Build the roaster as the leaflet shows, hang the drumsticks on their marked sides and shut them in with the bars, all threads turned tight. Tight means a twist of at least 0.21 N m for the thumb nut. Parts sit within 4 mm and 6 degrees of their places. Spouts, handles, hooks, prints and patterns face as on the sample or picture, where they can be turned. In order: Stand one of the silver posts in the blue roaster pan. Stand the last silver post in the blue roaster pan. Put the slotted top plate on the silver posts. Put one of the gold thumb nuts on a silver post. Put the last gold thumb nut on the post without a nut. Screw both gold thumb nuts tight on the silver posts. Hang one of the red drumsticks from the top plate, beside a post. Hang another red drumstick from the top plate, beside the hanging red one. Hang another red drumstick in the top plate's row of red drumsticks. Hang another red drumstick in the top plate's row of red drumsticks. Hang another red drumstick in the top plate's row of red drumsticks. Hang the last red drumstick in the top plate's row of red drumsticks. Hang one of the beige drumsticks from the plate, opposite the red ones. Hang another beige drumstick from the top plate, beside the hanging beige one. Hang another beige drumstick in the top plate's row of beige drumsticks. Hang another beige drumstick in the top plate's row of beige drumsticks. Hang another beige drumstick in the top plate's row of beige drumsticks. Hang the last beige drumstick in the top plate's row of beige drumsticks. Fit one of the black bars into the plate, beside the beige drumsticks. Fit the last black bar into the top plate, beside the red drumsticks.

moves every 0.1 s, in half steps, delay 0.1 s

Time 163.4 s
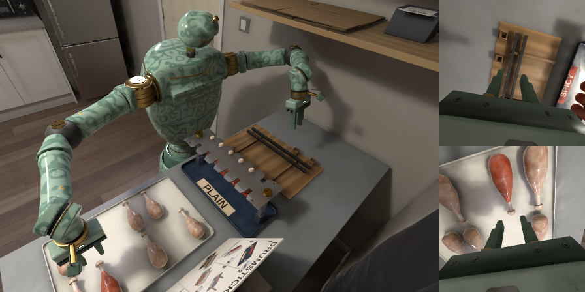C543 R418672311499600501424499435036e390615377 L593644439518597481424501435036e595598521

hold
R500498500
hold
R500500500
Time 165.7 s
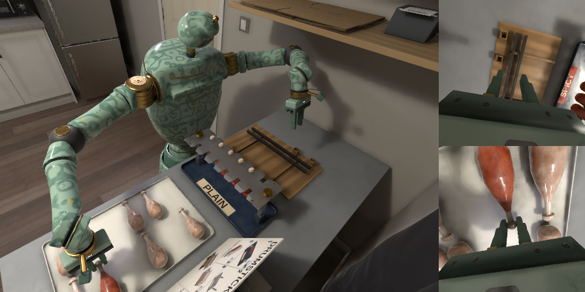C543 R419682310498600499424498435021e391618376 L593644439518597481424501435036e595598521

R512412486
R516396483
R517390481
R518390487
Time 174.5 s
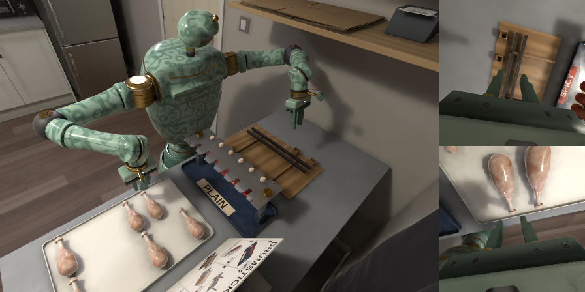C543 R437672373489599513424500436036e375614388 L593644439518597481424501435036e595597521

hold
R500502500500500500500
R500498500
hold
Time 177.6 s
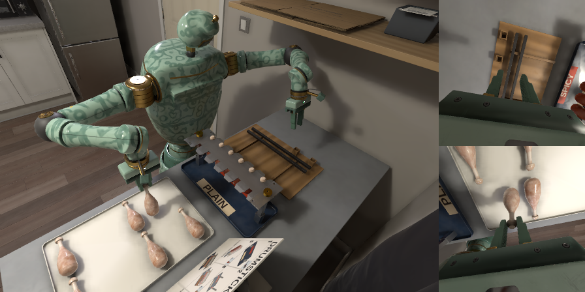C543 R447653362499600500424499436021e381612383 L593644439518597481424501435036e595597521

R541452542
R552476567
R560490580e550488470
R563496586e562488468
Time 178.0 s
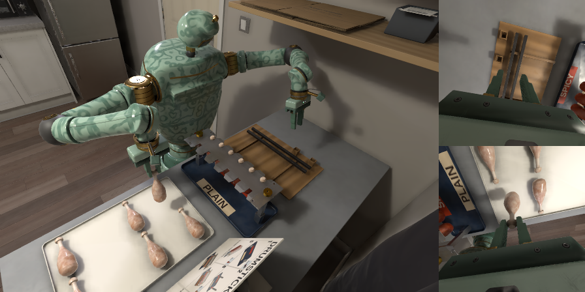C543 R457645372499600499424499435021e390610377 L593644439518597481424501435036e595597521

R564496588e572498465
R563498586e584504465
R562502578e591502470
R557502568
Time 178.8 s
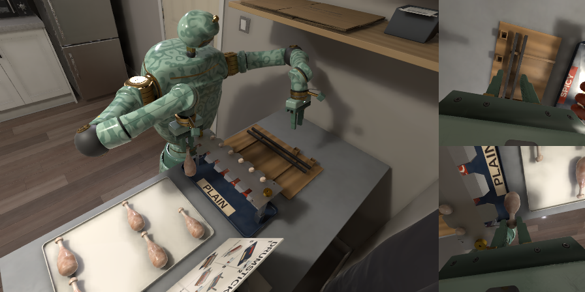C543 R479645399500600500424500435021e417610368 L593644439518597481424501435036e595597521

R500500502
hold
hold
R502498502502500502500
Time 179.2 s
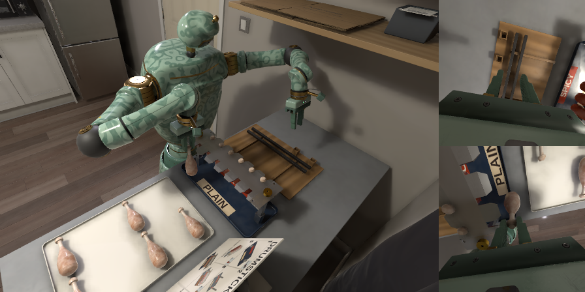C543 R479645399500600500424500436021e418610367 L593644439518597481424501435036e595597521

R507498505507500503500
R512500512515500508500
R519502517522500511500
R525502520520500509500
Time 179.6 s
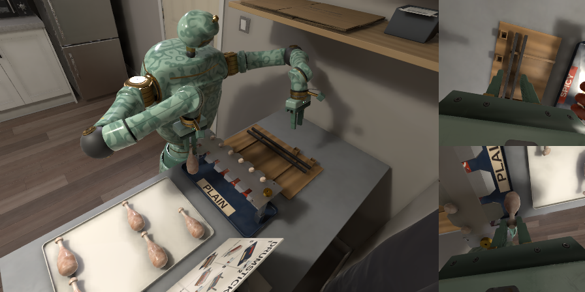C543 R483646401494599512423503436021e422612367 L593644439518597481424501435036e595597521

R530502524515500508500
R528502526511500504500
R524504523
R517504516
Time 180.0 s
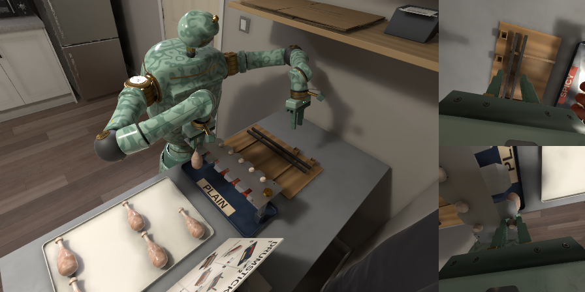C543 R488647406491598518423505436021e430614367 L593644439518597481424501435036e595597521

R509502509
hold
hold
hold
R500500500500500500515
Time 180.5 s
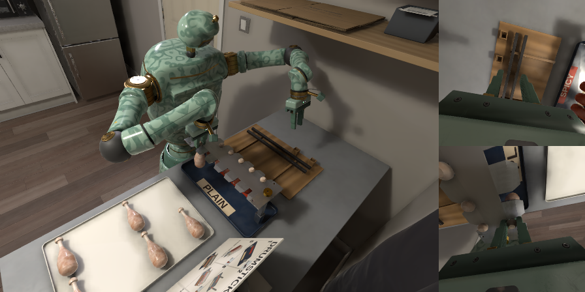C543 R489647407491598518423505436021e432614367 L593644439518597481424501435036e595597521

hold
R498500500
hold
R498494500
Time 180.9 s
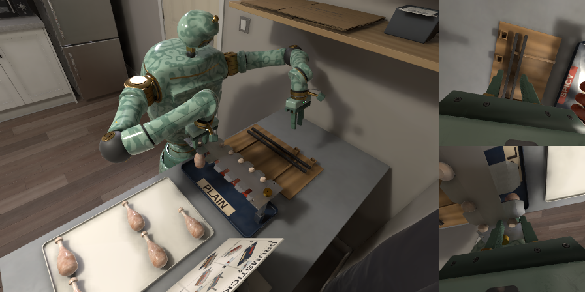C543 R489647407491598518423505436036e432614367 L593644439518597481424501435036e595598521

R498484500
R493470497
R482460490
R462464477498500498500
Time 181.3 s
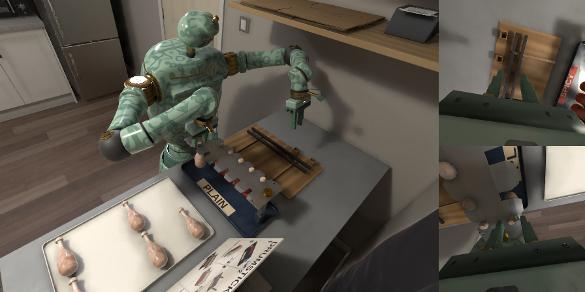C543 R488643406491598518423505436036e430611367 L593644439518597481424501435036e595598521

R439478461496500499500
R424498449493500497500
R417514446493500497500
R415526444493500497500
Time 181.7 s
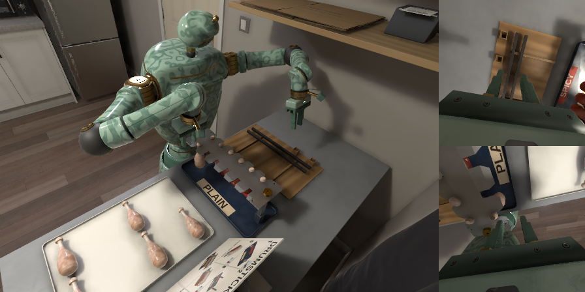C543 R473640396493599515423504436036e411609369 L593644439518597481424501435036e595598521

R417534444494500499500
R417538444494500499500
R417538444494500499500
R417538446491500497500
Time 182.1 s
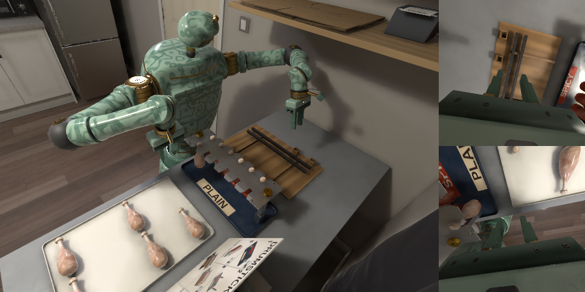C543 R455648384495599511423503436036e388611378 L593644439518597481424501435036e595598521

R417540444491498497500
R417540444492498499500
R419538443494500499500
R419540443493500497500
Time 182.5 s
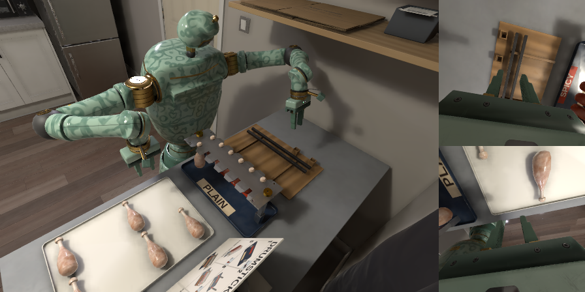C543 R439656374497600506424502435036e371613391 L593644439518597481424501435036e595598521

R421542447491500497500
R435548457491500497500
R455558468494500499500
R475556481494500499500
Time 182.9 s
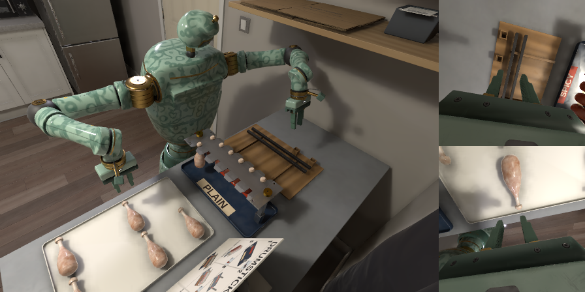C543 R424665364499600502424500435036e363612401 L593644439518597481424501435036e595598521

R491544491
R500526498e496506503
Re498508500
hold
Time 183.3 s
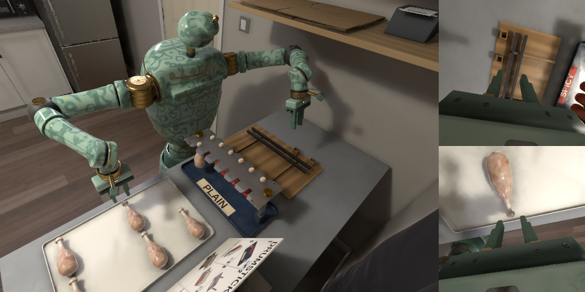C543 R422674362499600500424499435036e363613402 L593644439518597481424501435036e595598521

R500498502
hold
hold
R500510502
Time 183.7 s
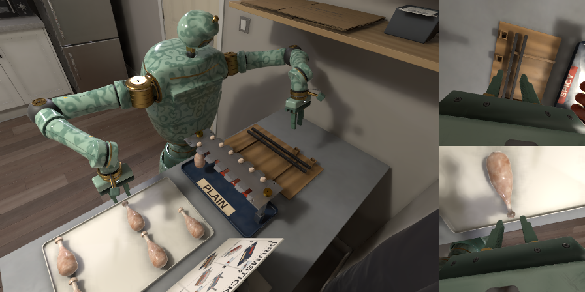C543 R422674362499600500424499435036e363613402 L593644439518597481424501435036e595598521

R500524502
R500542502
R500552502
R500544502498500498500
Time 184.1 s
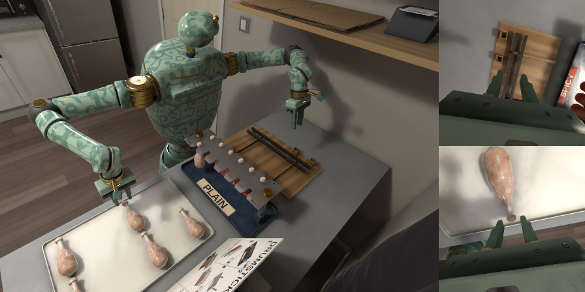C543 R422682363499600500424499435036e363613401 L593644439518597481424501435036e595598521

R500528500
R500512500
hold
hold
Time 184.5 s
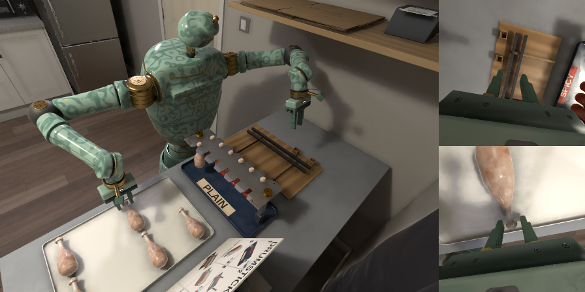C543 R422686363500600499424499435036e364613401 L593644439518597481424501435036e595598521

R500500502500500500464
hold
hold
R498498500
hold
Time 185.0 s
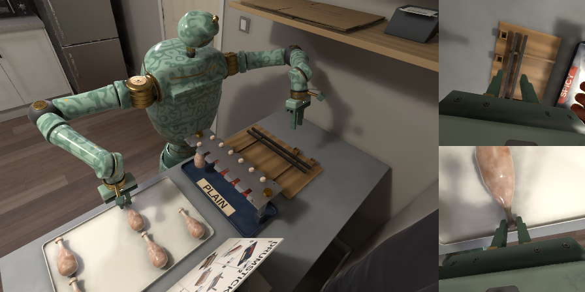C543 R422686363500600499424499435020e363613401 L593644439518597481424501435036e595598521

hold
hold
R504486497500500500507
R507468491
R515440482
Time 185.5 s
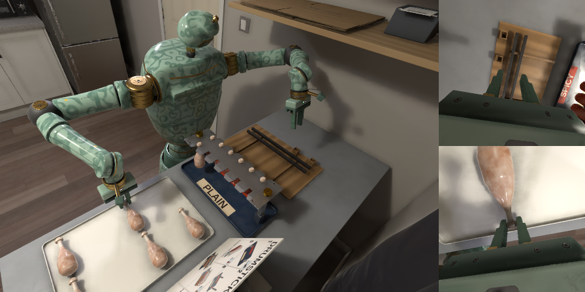C543 R423683362499600499424499435021e364613400 L593644439518597481424501435036e595598521

R522418474
R529408465500500500507
R535406460
R533404463
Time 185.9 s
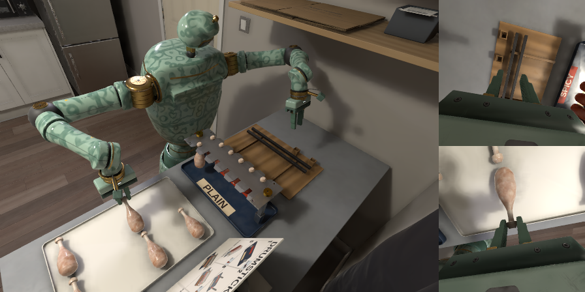C543 R429664355500600499424499435021e368613394 L593644439518597481424501435036e595598521

R532402473
R536416495
R547436517
R564462539
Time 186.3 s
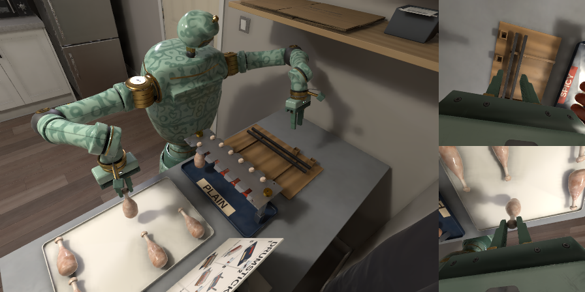C543 R437647353499600499424499435021e376612386 L593644439518597481424501435036e595598521

R581482557e545494463
R589494566e553492462
R589496566
R591498565
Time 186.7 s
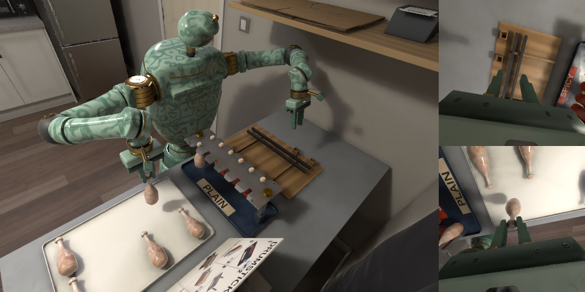C543 R458644367499600499424499435021e388611378 L593644439518597481424501435036e595597521

R593500567
R591500569
R589498568
R584500562
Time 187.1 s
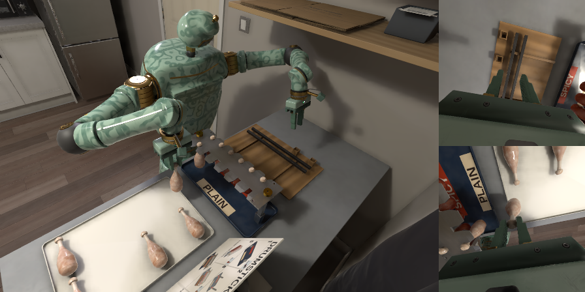C543 R475644379499600499424499435021e407612370 L593644439518597481424501435036e595597521

R575502557
R555504544
R533504529
R514502514
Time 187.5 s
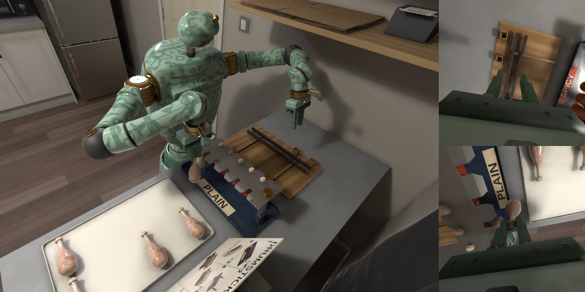C543 R487645388500600499424499435021e422612367 L593644439518597481424501435036e595597521

hold
hold
hold
R505500505504500499500
R512502510508500499500
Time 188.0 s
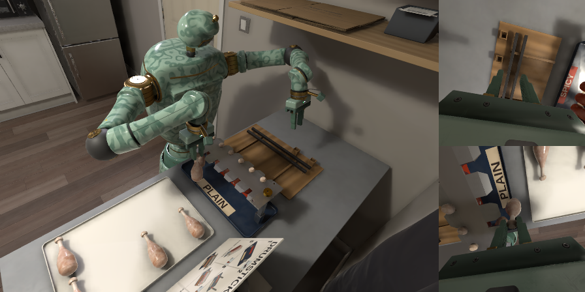C543 R489645389500600501424501435021e424613367 L593644439518597481424501435036e595597521

R523504519510502499500
R532504528512502500500
R535504531510500500500
R532504528
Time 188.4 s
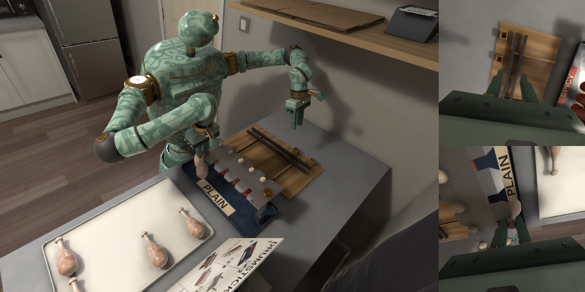C543 R495646394500600508423505436021e430616367 L593644439518597481424501435036e595597521

R521504519
R510504511
hold
hold
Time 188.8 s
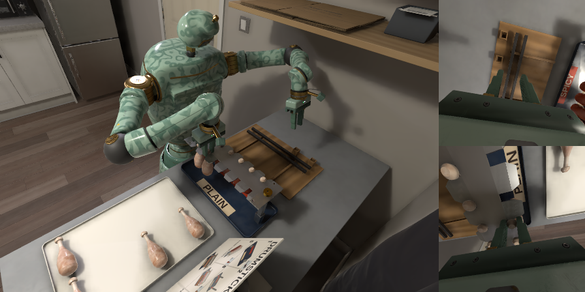C543 R498647396500600508424506436021e434616367 L593644439518597481424501435036e595597521

hold
R500500502500500500515
hold
hold
hold
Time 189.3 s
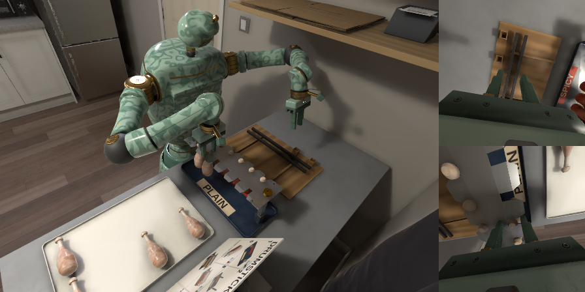C543 R498647396500600508424505436036e434617367 L593644439518597481424501435036e595597521

R498494500
R498482500
R491468495
R478458487
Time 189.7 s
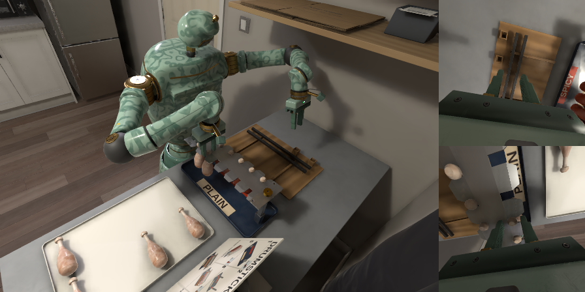C543 R497643396500600508424506436036e434614367 L593644439518597481424501435036e595597521

R456462474
R431478460498500500500
R414498450
R407510445498500500500
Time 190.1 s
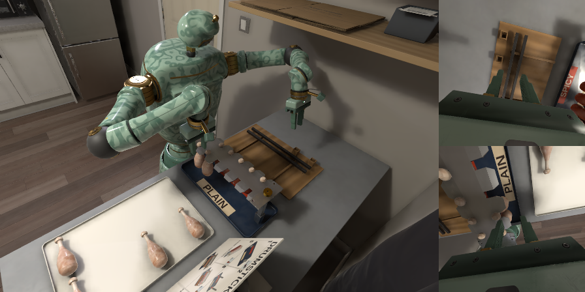C543 R482640387501600507423505436036e419610367 L593644439518597481424501435036e595597521

R405516443498500500500
R407520445
R407522445496500503500
R407522445
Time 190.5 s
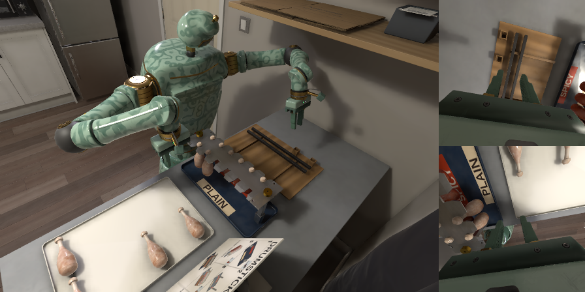C543 R464643376500600506423504436036e395611374 L593644439518597481424501435036e595597521

R407522443
R405522443498500500500
R405522443496500501500
R407522443
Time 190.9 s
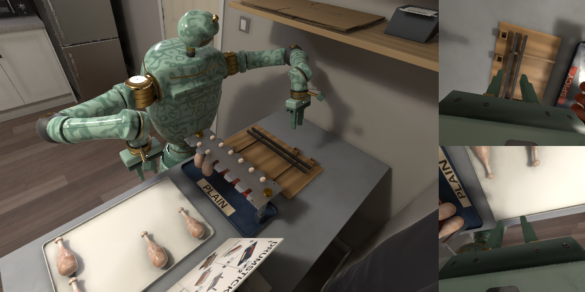C543 R444648365500600505424503436036e378612385 L593644439518597481424501435036e595597521

R409522443
R407522443496500501500
R407522443
R405522445
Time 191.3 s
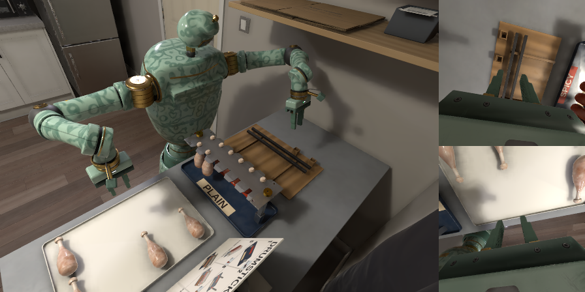C543 R423653353500600503424502435036e368611395 L593644439518597481424501435036e595597521

R407522443498500502500e480500525
R407522443496500503500e485502520
R409522443e490502514
R409522443496500501500e495500507
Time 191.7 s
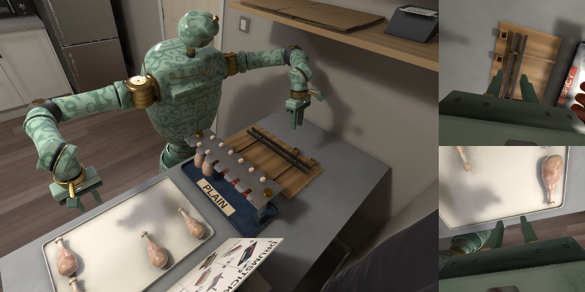C543 R403658341499600503424501435036e364611400 L593644439518597481424501435036e595598521

R409522443
R411526445
R426534452496498501500
R446548466
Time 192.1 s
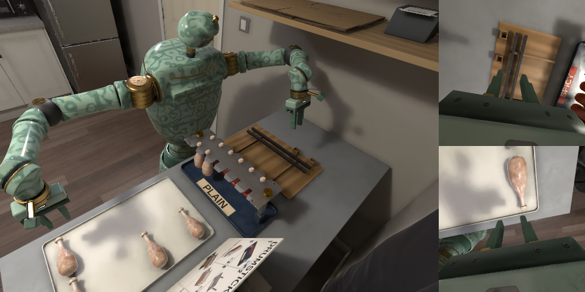C543 R385664331500600502424501435036e365611399 L593644439518597481424501435036e595598521

R469552480
R490544489
R501528496
R502512500
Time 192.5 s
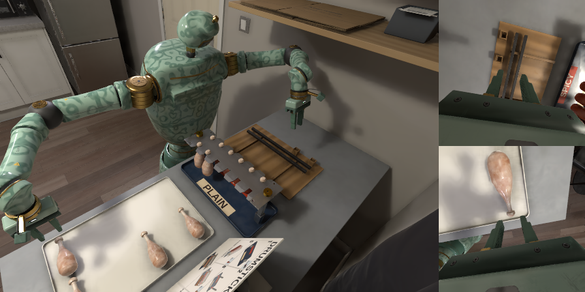C543 R380674328499600501424500434036e366612398 L593644439518597481424501435036e595598521

R500502502498500500500
hold
hold
R502510500
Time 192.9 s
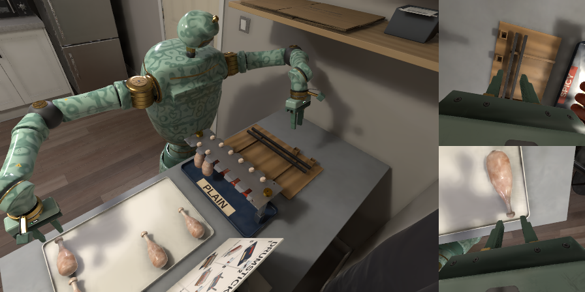C543 R380674328499600500424499435036e365612398 L593644439518597481424501435036e595598521

R502522502500502500500
R502540502
R502550502
R500544502
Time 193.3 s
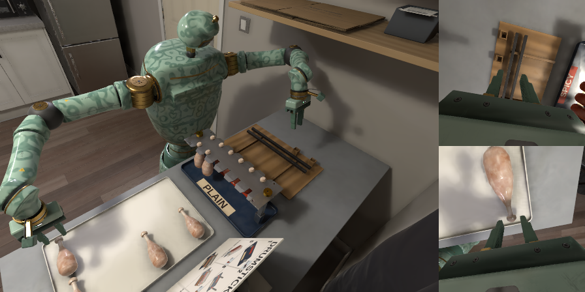C543 R381683328499600500424499435036e366613397 L593644439518597481424501435036e595598521

R498528502
R498512500
R500504500
hold
